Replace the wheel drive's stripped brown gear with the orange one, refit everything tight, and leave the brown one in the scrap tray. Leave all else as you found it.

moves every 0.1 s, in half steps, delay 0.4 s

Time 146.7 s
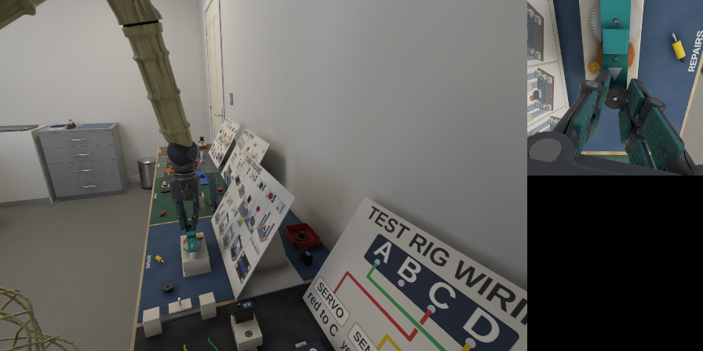C520 R444604433500600502400499506022e421433398

hold
hold
hold
R497500501498498499500
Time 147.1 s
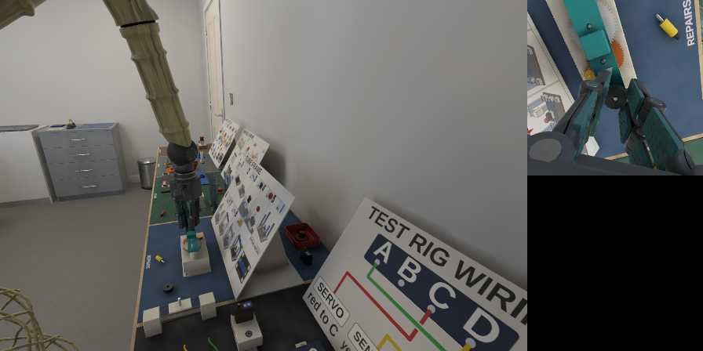C520 R444604433500600501404499529022e418433401

R497500501498468499500e513500490
R498500499500424500500
R501500498501398503500
R501500498499394502500
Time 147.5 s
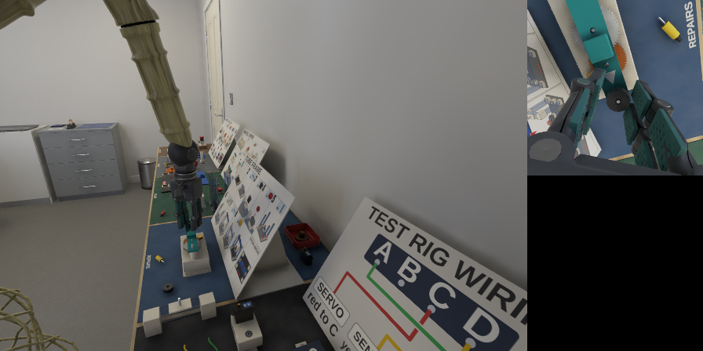C520 R444604432500600501404500529034e418433401

R499498502500392500500
R497498503502392501500e544508458
R497500501501392503500
R501500498499394502500e551516450
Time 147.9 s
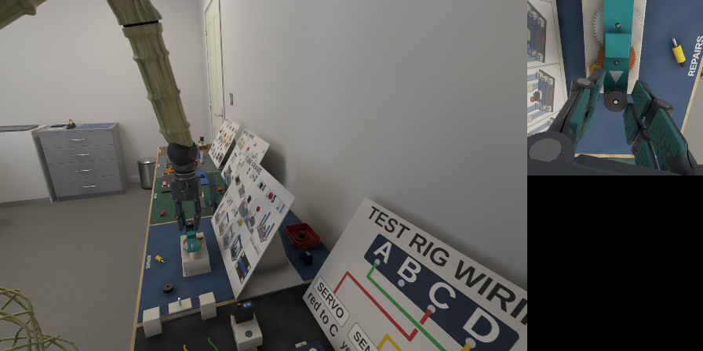C520 R444604432500600500401500483034e423433397

R500500500499394502500
R499500502502394501500
R499500502502394501500e556526443
R500500500499394502500
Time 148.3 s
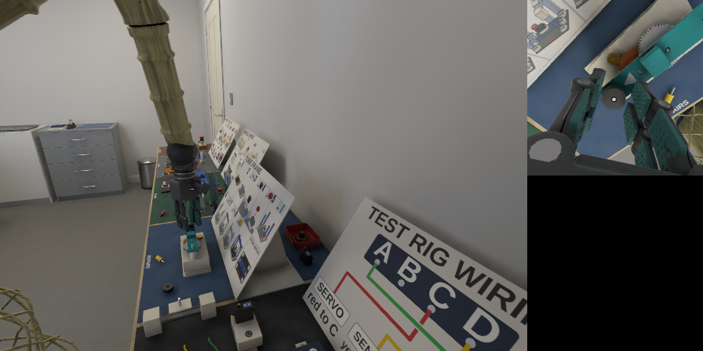C520 R444604433500600500444500417034e431435389

R500500500499392502500e555536441
R499500502502394501500
R497498501502394501500e543536449
R497498501500392500500
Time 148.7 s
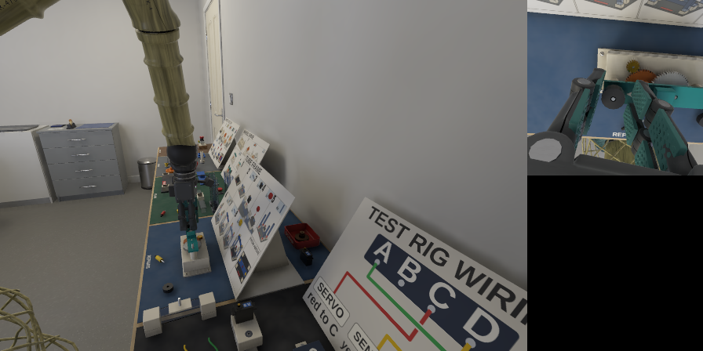C520 R444604433500600500521500402034e443439377

R500500500499392502500e537538457
R499500502501394503500
R499500502502394501500e531536463
R497500501502392501500
